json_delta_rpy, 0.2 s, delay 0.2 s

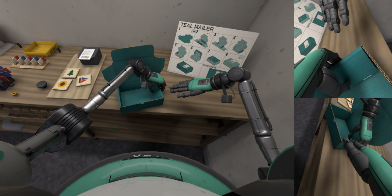R 396 -221 956, 0 1 -100, 44 90 1, 30, tips 55 104 74, 27 144 97, 4 154 102, -18 142 101, -39 120 88. L 497 -63 897, 0 0 -100, -21 98 0, 31, tips 16 -27 123, 21 -72 125, 4 -75 124, -12 -72 122, -28 -74 109. Base. Head -1 55. Camera 78 -1 1437, 57 -1 -82, -2 -100 0

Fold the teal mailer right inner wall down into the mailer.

{"right": {"position": {"x": 0.2, "y": -0.8, "z": 0.0}}, "left": {"position": {"x": 0.1, "y": 0.1, "z": -1.0}, "grip": 0.26, "thumb": {"thumb_x": -0.3, "thumb_y": -3.4, "thumb_z": 0.0}, "index": {"index_x": 0.0, "index_y": 2.3, "index_z": 0.1}, "middle": {"middle_x": 0.0, "middle_y": 1.3, "middle_z": 0.0}, "little": {"little_x": -0.1, "little_y": 1.2, "little_z": 0.0}}}
